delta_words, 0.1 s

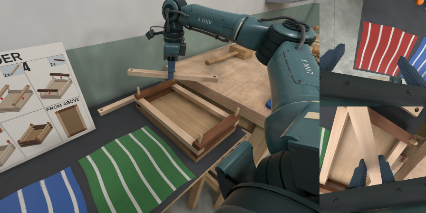R 44 269 548, -1 100 0, 18 1 98, 25. L -618 214 -62, 0 100 0, 78 0 63, 110. Base. Head -39 38. Camera 425, 0 61 79, 100 0 0

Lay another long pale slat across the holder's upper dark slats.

R right 23 near 4 cw 8 close 9 L right 0 B500500500
